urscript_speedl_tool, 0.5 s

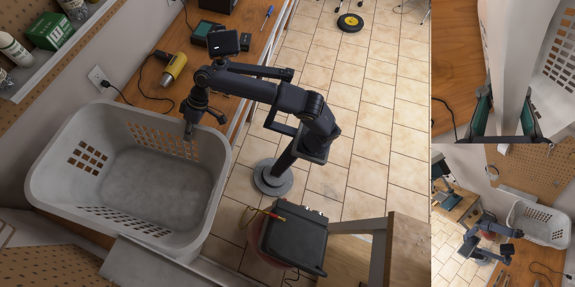R -116 640 319, -31 88 -36, -24 -44 -86, 14. Camera 856, -3 91 41, 100 3 0

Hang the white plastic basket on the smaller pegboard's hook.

speedl(in_tool([0.107, -0.019, -0.042, 0.04, -0.11, 0.19]), a=5)
rq_move(254)
